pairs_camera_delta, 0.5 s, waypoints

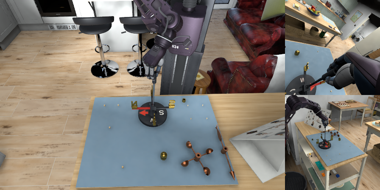R 44 -72 684, 0 70 72, -70 52 -50, 8, tips 12 28 104, 20 49 105, 5 47 105, -8 36 47, -18 35 43. Base. Camera 721, -1 -67 -74

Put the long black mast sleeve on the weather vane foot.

position x=+0 y=+60 z=+68 rotation rx=-13.7 ry=+10.6 rz=-9.2 grip=-8 thumb thumb_x=+2 thumb_y=+11 thumb_z=-4 index index_x=-2 index_y=-8 index_z=-3 middle middle_x=+0 middle_y=-3 middle_z=-2 ring ring_x=+0 ring_y=+0 ring_z=+0 little little_x=+0 little_y=+0 little_z=+0 | base forward=+0 left=+0 turn_left=+0.0
